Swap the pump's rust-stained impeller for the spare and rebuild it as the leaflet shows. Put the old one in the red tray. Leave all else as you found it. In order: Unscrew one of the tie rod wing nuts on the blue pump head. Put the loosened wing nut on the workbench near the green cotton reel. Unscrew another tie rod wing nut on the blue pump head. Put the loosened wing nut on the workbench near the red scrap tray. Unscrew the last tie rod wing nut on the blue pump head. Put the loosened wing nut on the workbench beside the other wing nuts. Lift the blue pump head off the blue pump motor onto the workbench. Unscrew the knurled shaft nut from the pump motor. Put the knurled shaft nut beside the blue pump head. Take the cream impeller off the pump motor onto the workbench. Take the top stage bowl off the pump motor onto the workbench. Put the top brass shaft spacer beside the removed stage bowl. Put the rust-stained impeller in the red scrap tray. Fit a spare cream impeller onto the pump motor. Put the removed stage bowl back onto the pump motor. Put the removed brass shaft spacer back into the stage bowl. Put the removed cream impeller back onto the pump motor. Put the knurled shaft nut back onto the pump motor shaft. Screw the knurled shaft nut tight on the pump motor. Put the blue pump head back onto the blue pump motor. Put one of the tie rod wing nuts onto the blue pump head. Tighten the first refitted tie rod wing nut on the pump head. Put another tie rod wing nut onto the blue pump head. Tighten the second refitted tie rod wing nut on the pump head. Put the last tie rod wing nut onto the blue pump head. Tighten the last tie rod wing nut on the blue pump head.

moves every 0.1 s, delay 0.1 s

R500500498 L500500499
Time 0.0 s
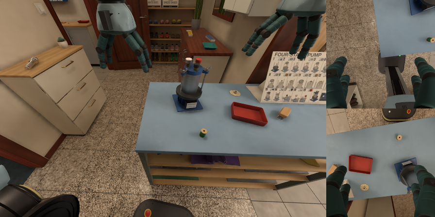C546 R577530339500600500402500518111t519434631i519566631m481566631r481434631e576507270 L469538336500600500598500482112t519566631i519434631m481434631r481566631e417502284 E510545

R500498498 L500498499
R500494498e499496502 L500494499e501495501
R499489499e499490502 L500488498e501489501
R499482499e500482502 L500482498e500482501
R499475498e499477502 L500475498e501476501
R500469498e497475504 L499469499e502472501
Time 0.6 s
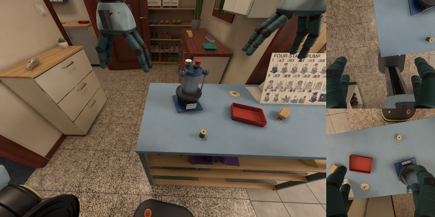C546 R577529339500600500402500518111t519434631i519566631m481566631r481434631e576506270 L469538336500600500598500482112t519566631i519434631m481434631r481566631e417501284 E510545

R500465498e494474506 L499465499e503471501
R500466499e495474505 L500466499e503471501
R500469499e497473504 L500468499e502471501
R500470499e499472502 L500470499e502471501
R500470498e499472502 L500470499e501471501
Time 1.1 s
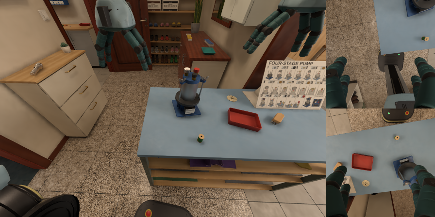C546 R577528339500600500402500518111t519434631i519566631m481566631r481434631e575507271 L469536336500600500598500482112t519566631i519434631m481434631r481566631e417502284 E510545

R500470498e499472502 L500470498e501471501
R500469498e498472502 L500469498e501471501
R500469498e498472503 L500469499e501471501
R500471498e499472502 L500470499e501471502
R499471498e499472502 L500471499e501471502
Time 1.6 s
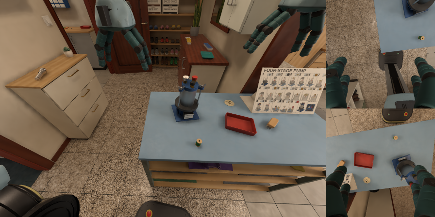C546 R577528339500600500402500518111t519434631i519566631m481566631r481434631e575507271 L469536336500600500598500482112t519566631i519434631m481434631r481566631e417502284 E510545

R500471498e500472502 L500471499e501471501
R500471498e500472502 L500471498e501471501
R500470498e499473502 L500470498e501471501
R500472498e499472502 L500471498e501472501
R500472498e499473502 L500471499e501472501
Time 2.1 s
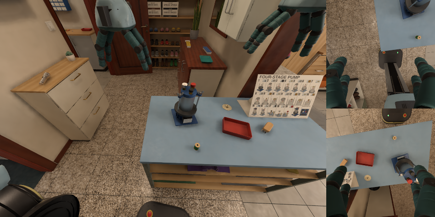C546 R577528339500600500402500518111t519434631i519566631m481566631r481434631e575507270 L469536336500600500598500482112t519566631i519434631m481434631r481566631e417502284 E510545

R499472498e499473502 L500472499e501472501
R499471498e499473502 L500471499e501472501
R500473498e500472501 L500473499e500472501
R500477498e504471499 L499477498e499473502
R500483498e504477499 L499483498e499478502
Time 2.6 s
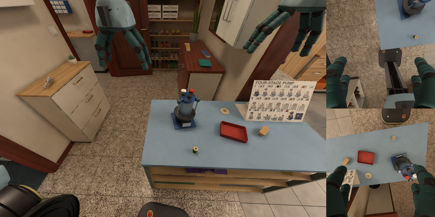C546 R577528339500600500402500518111t519434631i519566631m481566631r481434631e575507270 L469536336500600500598500482112t519566631i519434631m481434631r481566631e417502284 E510545

Re503486500 L500489498
hold
L500497499
hold
hold
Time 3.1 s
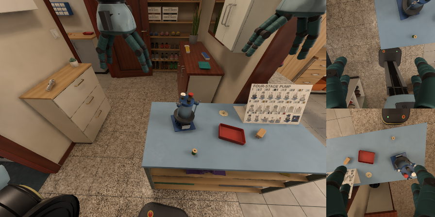C546 R577530339500600500402500518111t519434631i519566631m481566631r481434631e577507269 L469538336500600500598500482112t519566631i519434631m481434631r481566631e417502284 E510545

hold
R500499498
B500499504
B500497512
B499495522
B499493532
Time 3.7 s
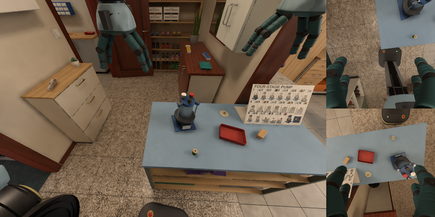C546 R577530339500600500402500518111t519434631i519566631m481566631r481434631e577507269 L469538336500600500598500482112t519566631i519434631m481434631r481566631e417502284 E510545

B499490541
B499488549
B499487556
B499485563
B499483569
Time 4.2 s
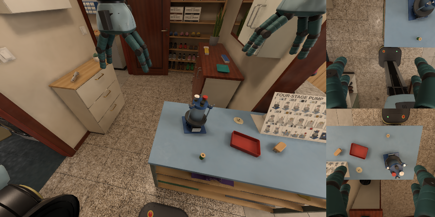C546 R577530339500600500402500518111t519434631i519566631m481566631r481434631e577507269 L469538336500600500598500482112t519566631i519434631m481434631r481566631e417502284 E510545

B499482575
B499482579
B498481582
R499499498 B498480583
B499480584
